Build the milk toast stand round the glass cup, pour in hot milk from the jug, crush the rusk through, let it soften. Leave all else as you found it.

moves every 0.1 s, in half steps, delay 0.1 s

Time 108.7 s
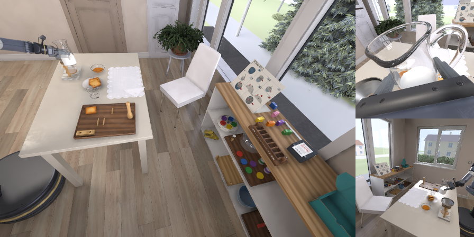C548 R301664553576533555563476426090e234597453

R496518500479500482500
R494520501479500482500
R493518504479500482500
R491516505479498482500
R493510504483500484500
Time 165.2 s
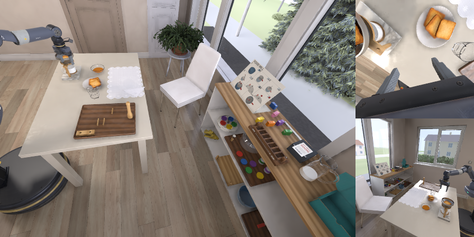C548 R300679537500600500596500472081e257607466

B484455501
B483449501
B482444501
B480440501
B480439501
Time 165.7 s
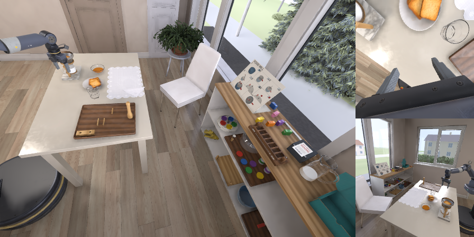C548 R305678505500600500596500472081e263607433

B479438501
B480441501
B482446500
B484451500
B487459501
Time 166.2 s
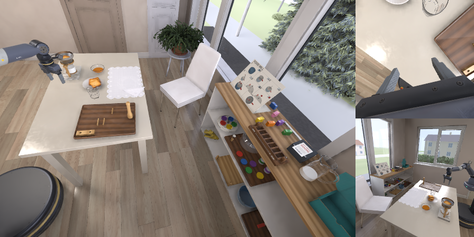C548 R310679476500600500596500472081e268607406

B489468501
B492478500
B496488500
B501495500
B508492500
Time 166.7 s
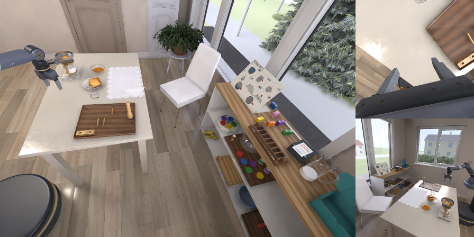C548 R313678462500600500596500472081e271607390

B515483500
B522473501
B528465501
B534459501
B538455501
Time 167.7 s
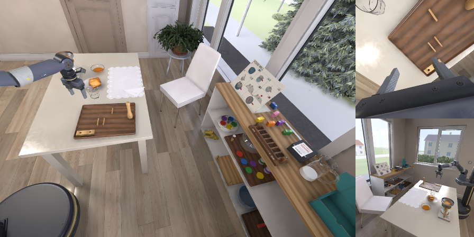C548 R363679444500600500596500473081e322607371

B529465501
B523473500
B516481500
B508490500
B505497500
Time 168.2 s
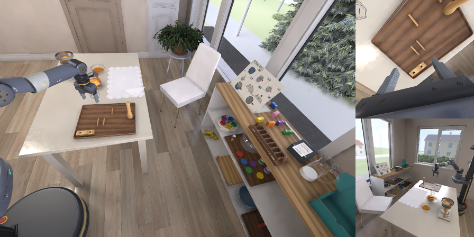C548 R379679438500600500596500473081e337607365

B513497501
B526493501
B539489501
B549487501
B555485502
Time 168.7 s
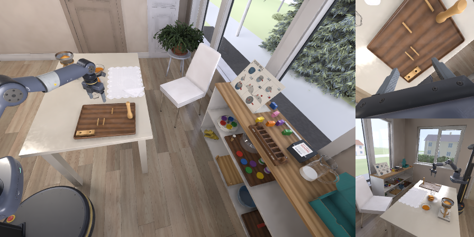C548 R391678441500600500596500473081e348607368

B557485501
B558485501
B556485501
B548487502
B539489501
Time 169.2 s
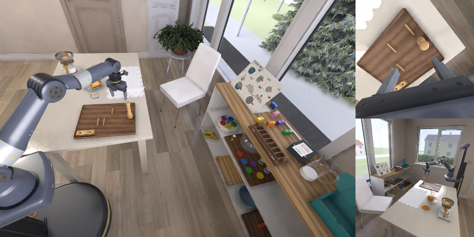C548 R425679451500600500597500474081e384607378

B528492501
B515496500
hold
hold
hold
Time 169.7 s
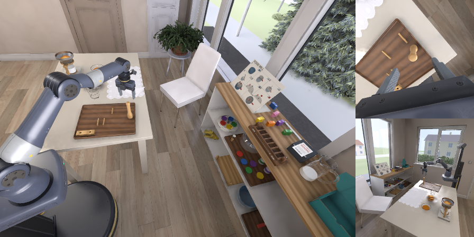C548 R432678453500600500597500474081e391606380

hold
hold
hold
hold
R498514501500500500467
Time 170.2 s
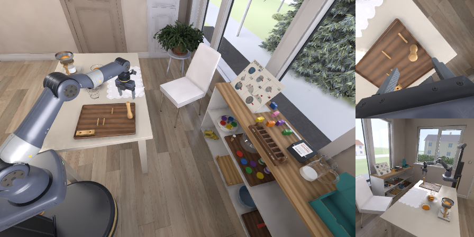C548 R432679453500600500597500474081e391607380

R497528504
R497532506
R496528505
R496516502
R499504498
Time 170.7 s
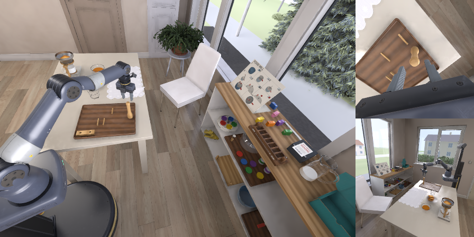C548 R431686455500600500597500474048e392610382

hold
hold
hold
hold
hold
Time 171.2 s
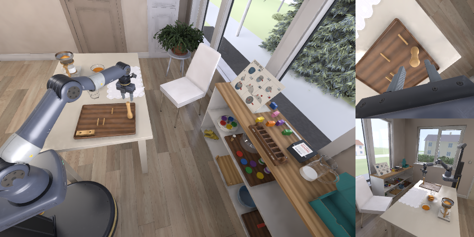C548 R431686455500600500597500474048e392610382

hold
R500496496
hold
hold
R499498498
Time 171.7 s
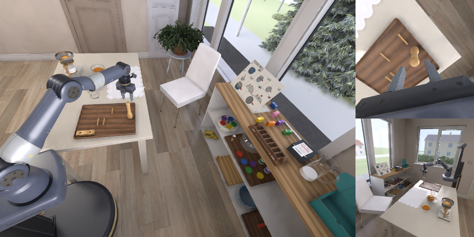C548 R432686455500600500597500474048e392610382

R498510496
R497532495502498499500
R494546494
R495550496
R497552495
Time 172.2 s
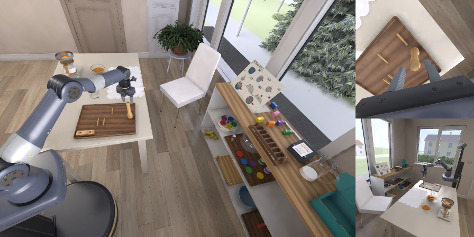C548 R431693454500600500597500475048e392611382

R498550496
R499546498
R499546498
R500544496
R500542496
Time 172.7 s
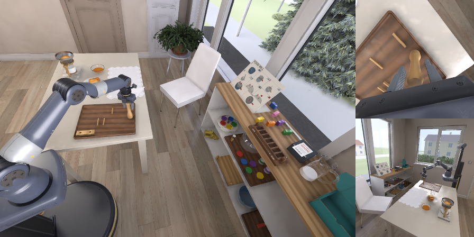C548 R431709454500600500597500475048e393618385

R499530498
R499512498
hold
hold
hold
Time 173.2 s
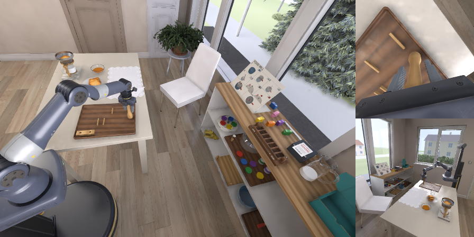C548 R431713454500600501597500475048e394620386

R499498498500500500468
hold
hold
hold
hold
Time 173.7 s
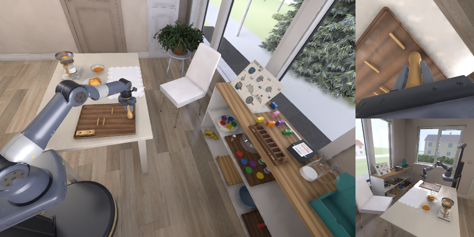C548 R431713454500600500597500475029e394620386

hold
R501494497
R501478497
R499460498
R499450498
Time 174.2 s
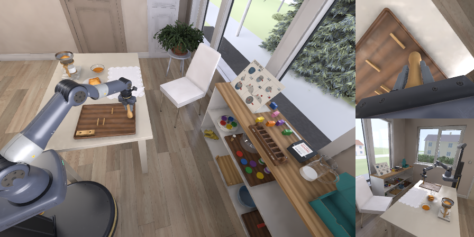C548 R431710454500600500597500475028e394619385

R501440497
R502424495
R504408491
R508400485
R509398479
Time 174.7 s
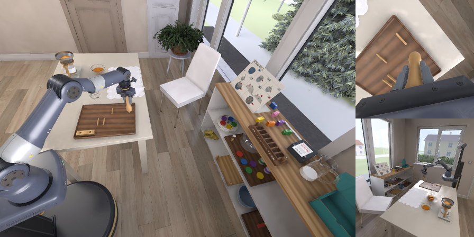C548 R432690453500600501597500475028e392610382

R514400475
R517402468
R519410464
R521422464
R517440468
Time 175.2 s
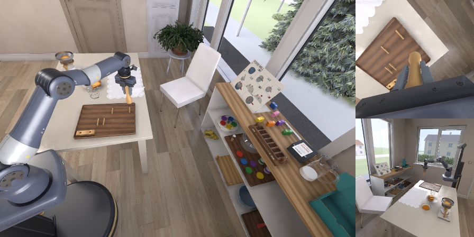C548 R436664445500600501597500475028e392599374

R514458475
R508480485
hold
R498496496
hold
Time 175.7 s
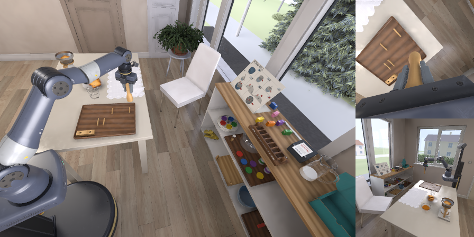C548 R439657441500600500597500475028e392595370

hold
hold
B497501501
B488504502
B475508505
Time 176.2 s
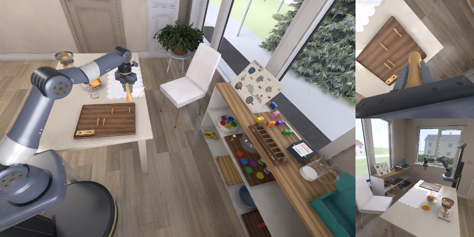C548 R437658441500600500597500475028e390595370

B463513507
B453516509
B447518511
R501500497 B443518512
B444518511
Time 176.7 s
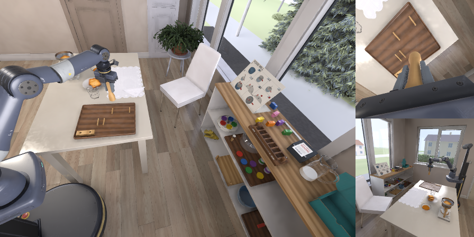C548 R408657439500600500598500478028e367595367

B447517511
B453516510
B461513508
B472509505
B485505503
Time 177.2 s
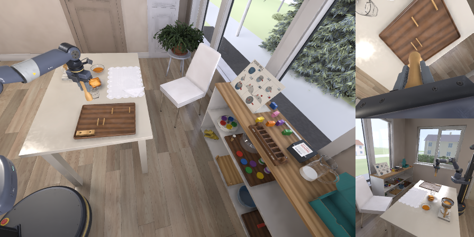C548 R375657435500600500598500482028e334595361

B494504502
B492510502
B483519503
B472529506
B465536508
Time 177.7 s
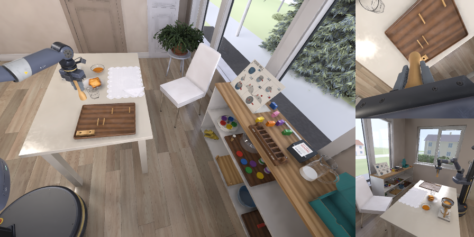C548 R366657437500600500598501483028e327595363

B461542508
B459544508
B460543508
B462540508
B467534507
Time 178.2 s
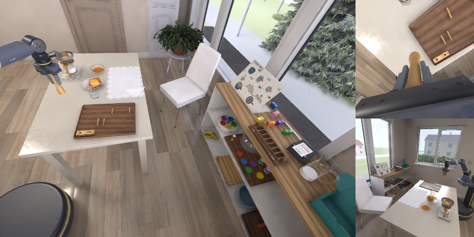C548 R326657447500600500599500486028e288595371

B475526506
B484517504
B493508502
B500506501
B505513502
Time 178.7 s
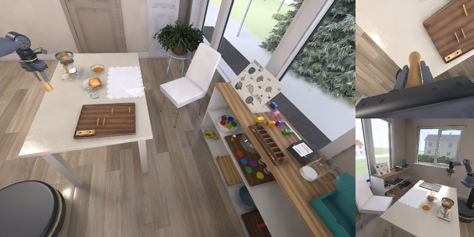C548 R313657450500600501599500487028e276595374

B509525504
B512536506
B514545507
B516551508
B518557509
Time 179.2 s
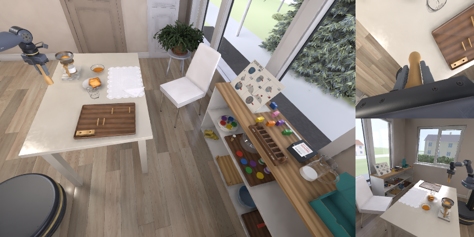C548 R304657469500600501599500489028e270595390

B519559509
B520561510
B520561510
B518558509
B517554509
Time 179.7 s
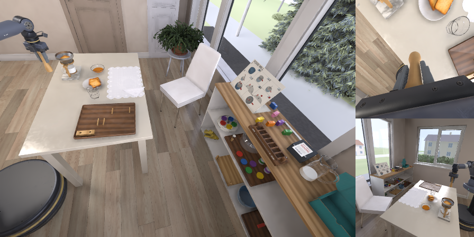C548 R284657508500600500600500493028e251595430

B515547508
B513540507
B510531505
B507521503
B503510502
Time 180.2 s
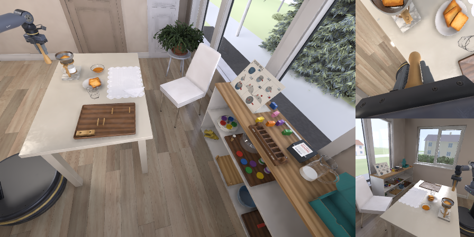C548 R271657529500600500600500496028e241595450

B505505502
B514510503
B526519506
B536527508
B543533510
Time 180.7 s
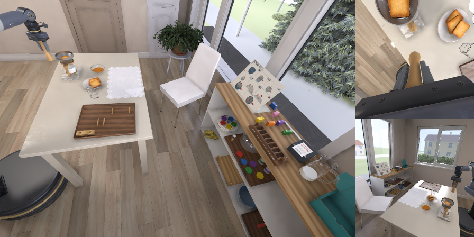C548 R271657540500600501600500497028e241595458

B545535511
B543533510
B537528508
B527520507
B516512504
